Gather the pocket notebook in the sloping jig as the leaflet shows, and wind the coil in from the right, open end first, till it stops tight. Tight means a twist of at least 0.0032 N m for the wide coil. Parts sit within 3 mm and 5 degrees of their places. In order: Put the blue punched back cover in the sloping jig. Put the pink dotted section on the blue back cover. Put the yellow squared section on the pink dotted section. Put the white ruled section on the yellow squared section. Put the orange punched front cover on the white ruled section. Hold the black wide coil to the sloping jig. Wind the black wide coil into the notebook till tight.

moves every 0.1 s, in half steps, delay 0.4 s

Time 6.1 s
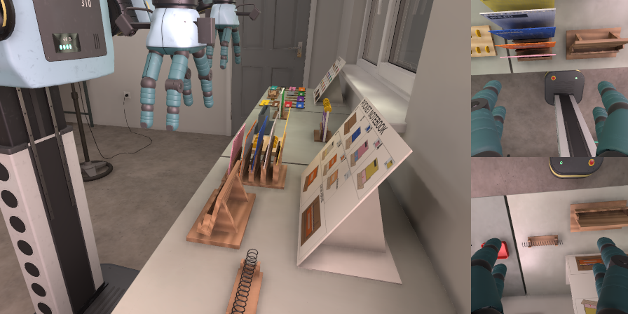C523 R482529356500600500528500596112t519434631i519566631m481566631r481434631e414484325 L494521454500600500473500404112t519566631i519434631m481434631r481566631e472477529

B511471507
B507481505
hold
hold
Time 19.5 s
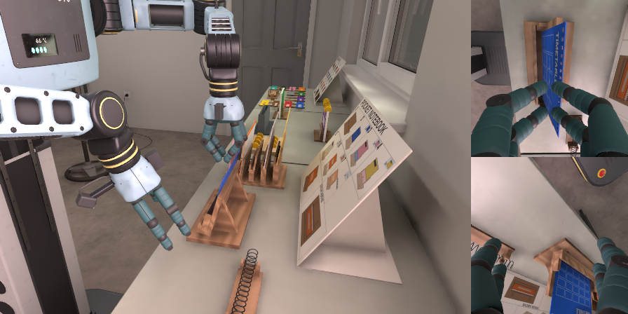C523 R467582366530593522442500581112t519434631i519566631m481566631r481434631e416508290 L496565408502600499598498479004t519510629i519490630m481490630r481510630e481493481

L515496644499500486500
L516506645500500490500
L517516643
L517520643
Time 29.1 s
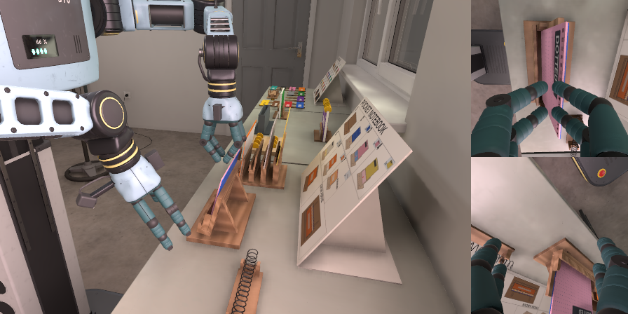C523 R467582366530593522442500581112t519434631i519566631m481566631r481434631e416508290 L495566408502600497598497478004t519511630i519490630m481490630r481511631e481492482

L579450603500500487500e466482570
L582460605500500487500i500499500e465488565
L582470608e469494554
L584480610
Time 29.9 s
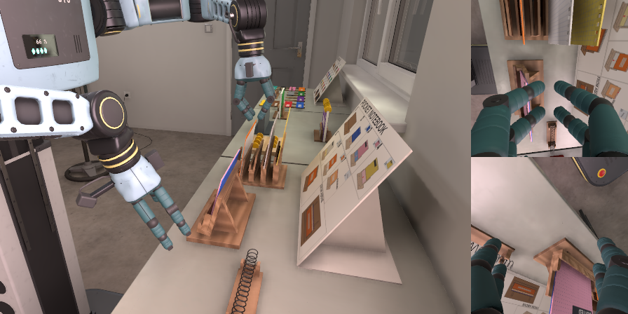C523 R467582366530593522442500581112t519434631i519566631m481566631r481434631e416508290 L516548432512599496597487478010t519513631i519487631m481487631r481513631e472485501

L565506584
L549506566
L530502540
hold
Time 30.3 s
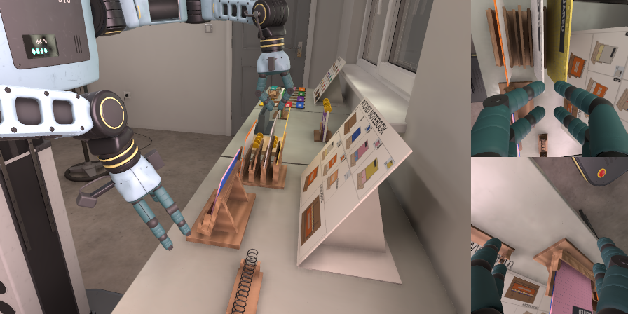C523 R467582366530593522442500581112t519434631i519566631m481566631r481434631e416508290 L530547450513599496597487478010t519513631i519487631m481487631r481513631e469486506

hold
hold
hold
hold
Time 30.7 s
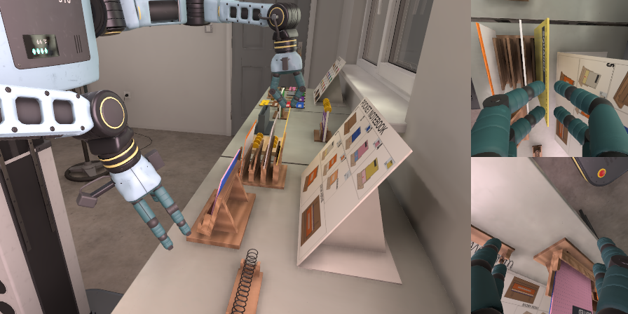C523 R467582366530593522442500581112t519434631i519566631m481566631r481434631e416508290 L540548463513599497597486478010t519513631i519487631m481487631r481513631e469488507

hold
L497500497
hold
hold
L497498497
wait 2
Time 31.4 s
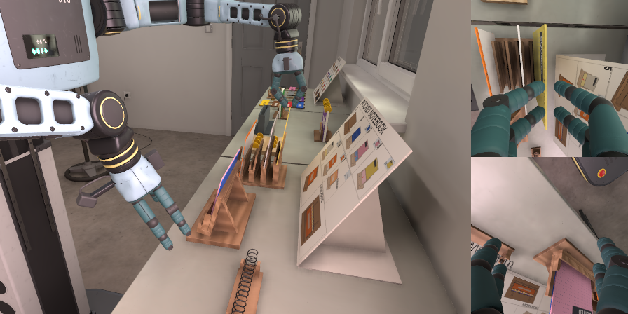C523 R467582366530593522442500581112t519434631i519566631m481566631r481434631e416508290 L540548463514599497597486478010t519513631i519487631m481487631r481513631e469488507

hold
L497516500
L497534500
L496546499
L497544500
L497538500
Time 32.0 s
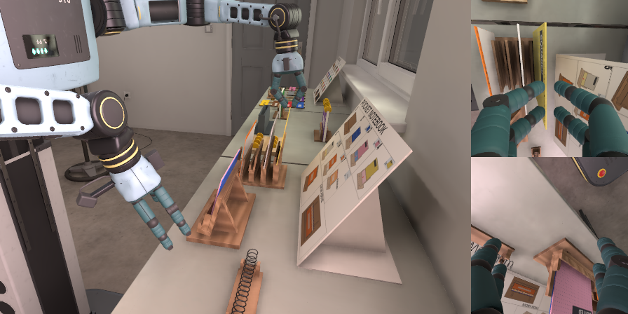C523 R467582366530593522442500581112t519434631i519566631m481566631r481434631e416508290 L540548463514599497597486478010t519513631i519487631m481487631r481513631e469488507

L497528500
hold
hold
hold
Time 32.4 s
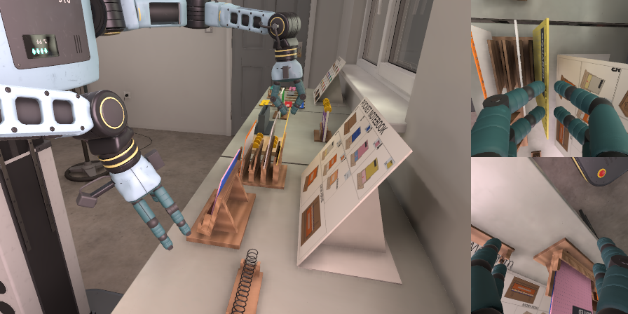C523 R467582366530593522442500581112t519434631i519566631m481566631r481434631e416508290 L540554462513599497597486478010t519513631i519487631m481487631r481513631e469490507

L497500500
hold
hold
Lt500495500i500504500m500505500r500496500
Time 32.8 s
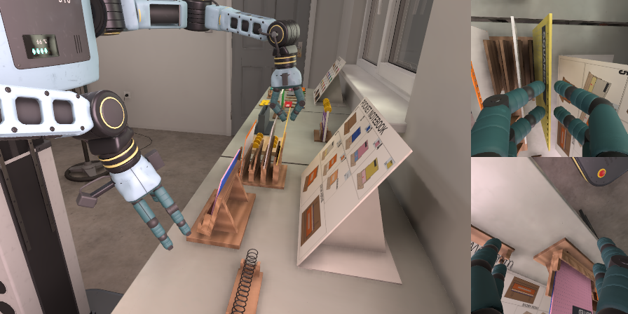C523 R467582366530593522442500581112t519434631i519566631m481566631r481434631e416508290 L540558463514599497597486478010t519513631i519487631m481487631r481513631e469491506

hold
Lt500495500i500504500m500505500r500496500
Lt500495500i500504500m500505500r500496500
Lt500495500i500504500m500501500r500496500
Lt500500499i500499500r500496500
Lt500494497i500508497m500510496r500492497
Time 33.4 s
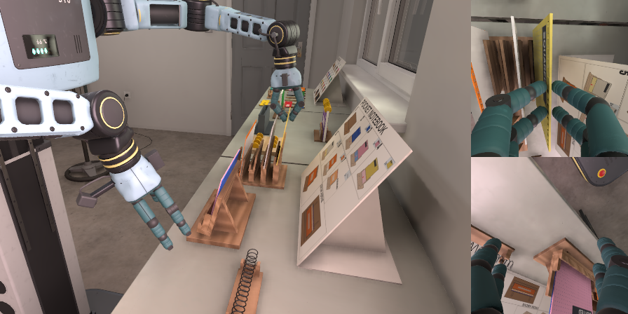C523 R467582366530593522442500581112t519434631i519566631m481566631r481434631e416508290 L540558463514599497597486478003t519509631i519490631m481490631r481511631e469491507

Lt500483491i500524486m500526485r500477487
Lt500474484i500537473m500538471r500466474
Lt500472481i500538469m500540467r500463469
L500484500499498504500i500536471m500539468r500464470
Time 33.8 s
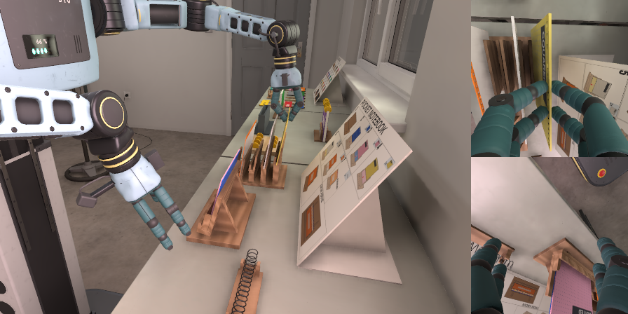C523 R467582366530593522442500581112t519434631i519566631m481566631r481434631e416508290 L540558463514599497597486478001t519507631i519490631m481491632r481508631e469491507

L504464498503498513500m500538469
L505436494503498518500i500535472
L503410487503500518500e520464462
L498390480503500513500
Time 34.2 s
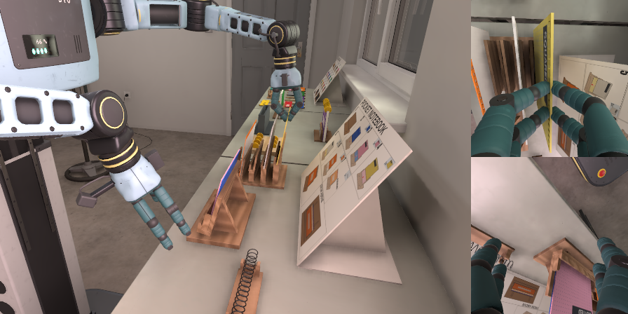C523 R467582366530593522442500581112t519434631i519566631m481566631r481434631e416508290 L540558463513599497597487478000t519506630i519494629m481494630r481506630e469491507

L492376472502500510500
L477384455
L455406435
L435440418
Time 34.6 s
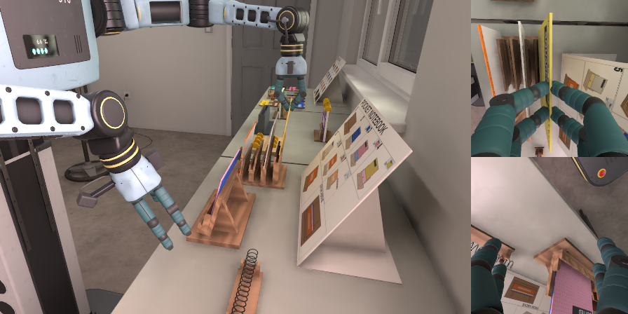C523 R467582366530593522442500582112t519434631i519566631m481566631r481434631e416508290 L540549462504600499598496479000t519505630i519494629m481494630r481506630e472488503

L419474406
L410500401
L406516397501500498500
L406520397e511494478
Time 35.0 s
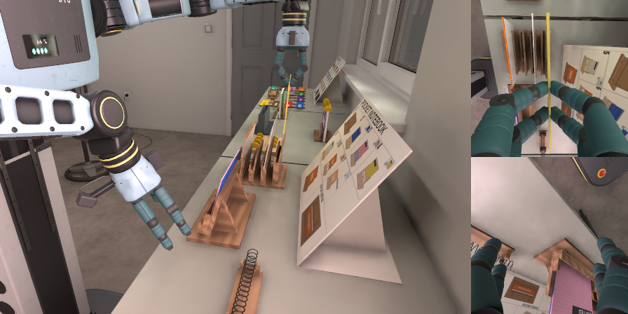C523 R467582366530593522442500581112t519434631i519566631m481566631r481434631e416508290 L536531454501600500598499479000t519505630i519494629m481495630r481506630e473481499

L404522396t499474482m500537470r500464469e514488467
L406520397500500500500e516490461
L404520396e519492451
L407528398500500500500
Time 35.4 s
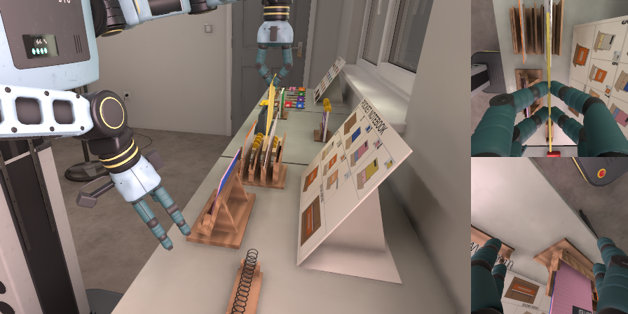C523 R467582366530593522442500581112t519434631i519566631m481566631r481434631e416508290 L523530438502600501598498479000t519505630i519494629m481495630r481506630e473479498

L410540401501500498500
L425560415503502500500
L445582434507502501500
L466592457510502503500
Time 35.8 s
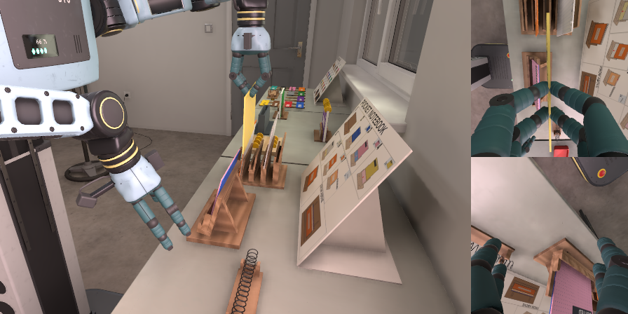C523 R467582366530593522442500581112t519434631i519566631m481566631r481434631e416508290 L506534419503600501598497479000t518505630i519494629m481495630r481506630e476477490

L479586472510500503500
L489562486
L492534494
L496514499500500500500
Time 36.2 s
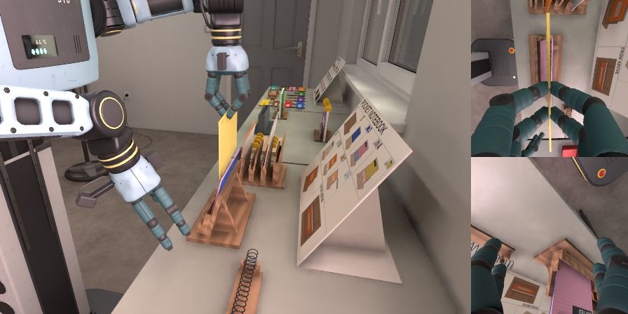C523 R467582366530593522442500582112t519434631i519566631m481566631r481434631e416508290 L497544408503600504598498478000t518505630i519494629m481495630r481506630e479479482

hold
hold
hold
hold
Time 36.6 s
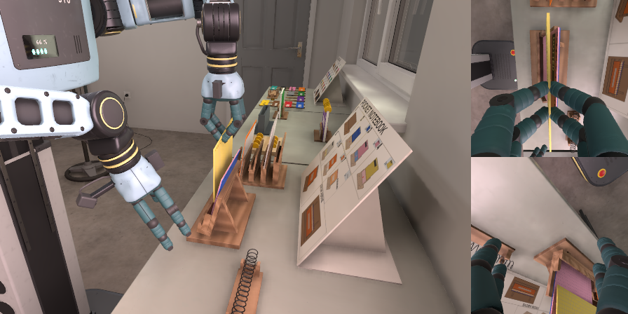C523 R467582366530593522442500581112t519434631i519566631m481566631r481434631e416508290 L495554405502600508598500478000t518505630i519494629m481495630r481506630e481484475

hold
L499498504
hold
Lt500475483r500463468
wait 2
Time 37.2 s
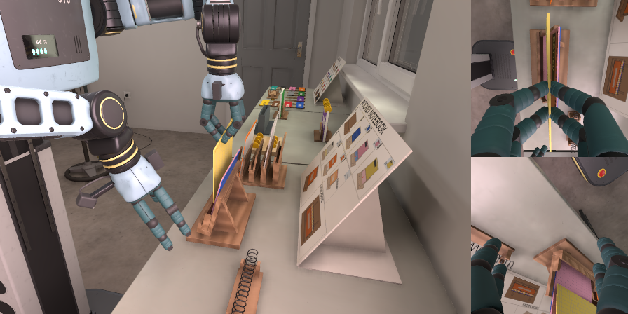C523 R467582366530593522442500581112t519434631i519566631m481566631r481434631e416508290 L495554405502600508598500478000t518505630i519494629m481495630r481506630e482484475

L495520503499502502500
L490538502497504503500
L490550502
L492546501499504502500
L493534496500502500500
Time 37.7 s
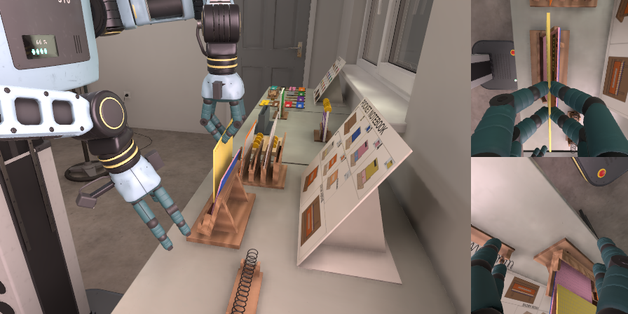C523 R467582366530593522442500581112t519434631i519566631m481566631r481434631e416508290 L495554406502600508598500478000t519505630i519494629m481495630r481506630e481484475

L494522492
L495514496494500501500
L498512506490500502500
L499516514486498501500
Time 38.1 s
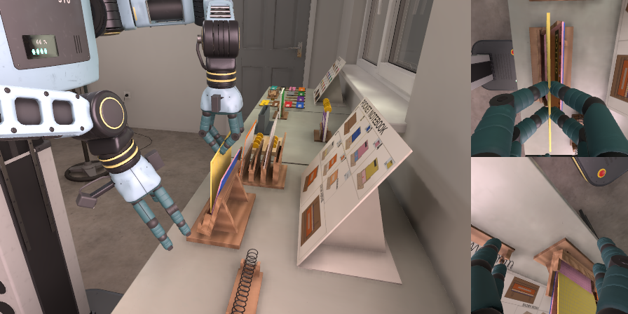C523 R467582366530593522442500581112t519434631i519566631m481566631r481434631e416508290 L494562406500600507597501476000t519505630i519494629m481495630r481506630e482487475

L498520519486498501500
L495528516489498501500
L493532512
L494530508
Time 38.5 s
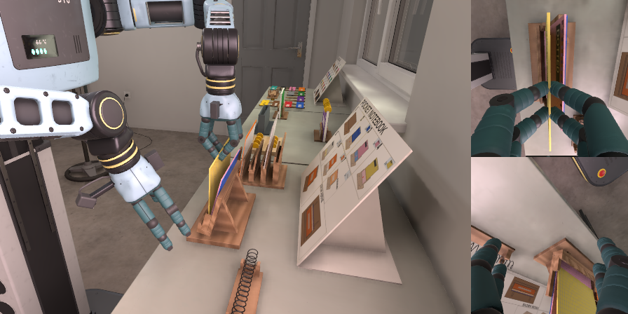C523 R467582366530593522442500581112t519434631i519566631m481566631r481434631e416508290 L494564405500600505597501476000t519505630i519494629m481495630r481506630e482489475

L495524506
L496514505
hold
hold
